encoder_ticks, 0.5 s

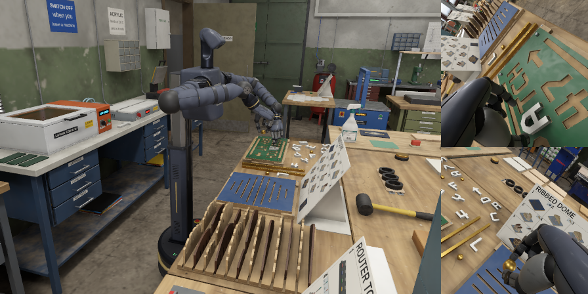R joints 87 90 -78 129 90 -59 28, 425 -291 274, -6 19 -98, 96 29 0, 8, tips 17 31 124, 16 62 125, 6 45 62, -10 43 56, -22 41 51. L joints 72 66 -99 113 101 -36 -61, 433 197 69, 19 -4 -98, 0 100 -4, 31, tips 15 -15 125, 15 -79 126, 6 -43 73, -10 -40 64, -21 -39 58. Torso joints 780. Base. Camera 620 -1650 653, -27 91 -32, 96 29 2
3039,3068,1156,3518,3069,1380,2367,8,17,31,124,16,62,125,6,45,62,-10,43,56,-22,41,51,2867,2804,922,3338,3200,1641,1352,31,15,-15,125,15,-79,126,6,-43,73,-10,-40,64,-21,-39,58,780,0,0,2048

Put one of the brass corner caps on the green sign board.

3012,3007,1130,3550,2961,1406,2482,0,18,42,121,17,52,122,6,45,63,-10,43,56,-21,41,51,2946,2865,912,3429,3067,1637,1656,31,15,-15,125,15,-79,126,6,-44,74,-10,-40,66,-21,-39,60,782,0,0,2048
